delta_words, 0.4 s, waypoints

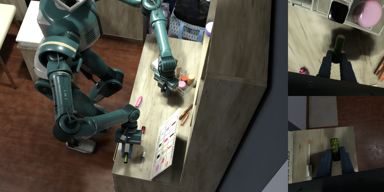R -63 1675 707, -10 84 -54, -99 -8 7, 18. L 114 1677 1035, -2 100 -5, 76 -2 -65, 17. Base. Camera 1722, 1 86 52, 100 -1 0

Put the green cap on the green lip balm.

R right 28 up 31 away 65 tipaway 9 ccw 41 tipleft 17 close 17 L left 16 up 26 away 17 tipnear 17 cw 34 tipright 1 close 17 B500500500
